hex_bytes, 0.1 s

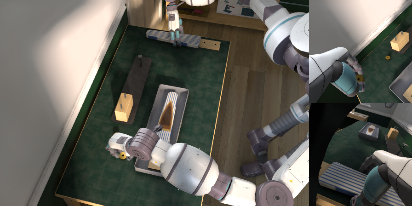R 127 1477 1523, 30 95 -8, -24 0 -97, 83, tips 22 6 153, 29 109 155, 5 109 154. L -140 1239 630, 0 100 0, 86 0 -51, 21, tips 21 -39 153, 29 -80 154, 6 -82 154. Base. Camera 1503, -1 82 58, 100 2 0

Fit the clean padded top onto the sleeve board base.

7FD8028128008008006098008148008007EA8008007E9800800800800800800800F29800800800800800800800800800800800800
